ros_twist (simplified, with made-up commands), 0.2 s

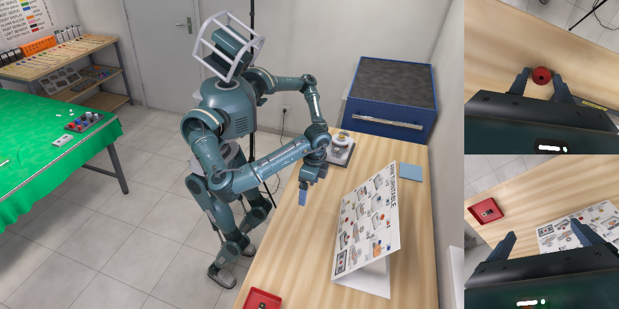R 487 -252 317, 0 0 -100, 0 100 0, 110. L 363 251 19, 0 1 -100, -24 97 1, 49. Base. Camera 669 -992 1037, -42 67 -61, 86 51 -3

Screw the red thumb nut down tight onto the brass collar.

right_twist: {linear: {x: 0.000, y: 0.000, z: 0.000}, angular: {x: 0.00, y: 0.00, z: 0.00}}
right_gripper: {position: 0.110}
left_twist: {linear: {x: -0.002, y: 0.000, z: -0.016}, angular: {x: 0.00, y: 0.00, z: 0.00}}
left_gripper: {position: 0.049}
cmd_vel: {linear: {x: 0.000, y: 0.000}, angular: {z: 0.00}}
